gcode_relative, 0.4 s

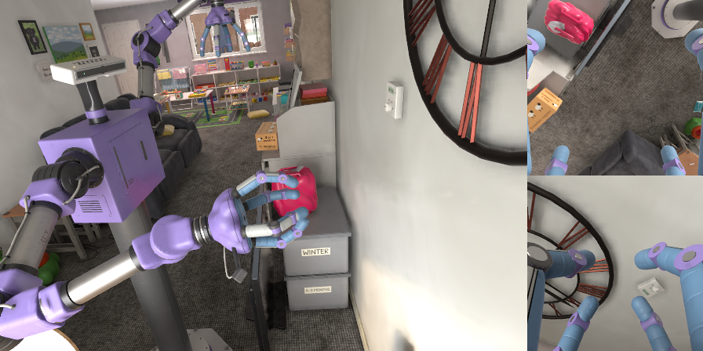R 707 -393 1312, 96 26 15, -24 96 -12, 70, tips 0 -45 179, 44 0 179, 0 44 179, -44 0 179. L 340 566 1558, 0 0 -100, 0 -100 0, 195, tips 0 110 179, 110 0 179, 0 -110 179, -110 0 179. Camera 767 -952 1655, -19 88 -43, 98 15 -12

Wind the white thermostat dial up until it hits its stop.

T1 G91 G1 X13.3 Y49.4 Z8.3 A-4.1 B-1.8 C-2.1 S69.8
T2 G91 G1 X-0.1 Y0.0 Z0.0
